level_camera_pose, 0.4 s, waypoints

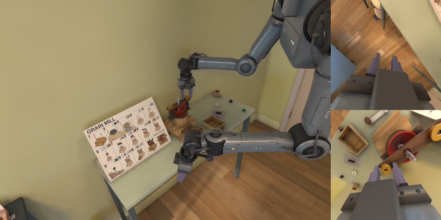R 70 695 1070, 0 100 0, -98 0 -17, 38. L -1 742 538, -25 97 5, 19 0 98, 34. Base. Camera 908, -5 59 80, 100 9 0
R517674518500600500402500483038 L500685384475597505519500598034 B500500500

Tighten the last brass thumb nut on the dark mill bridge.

R517674518500600500406500534019
